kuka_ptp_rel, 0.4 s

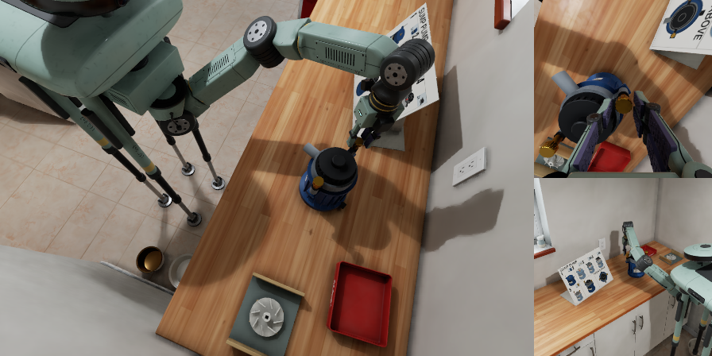R joints -49 124 85 61 61 109 -148, 776 123 219, 1 0 -100, 77 64 0, 33. Torso joints 618. Base. Camera 723 -331 798, -18 37 -91, 88 47 2

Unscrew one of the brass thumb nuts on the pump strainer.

PTP_REL {A1 0.76, A2 -3.15, A3 -4.92, A4 -0.62, A5 4.60, A6 3.09, A7 45.36}
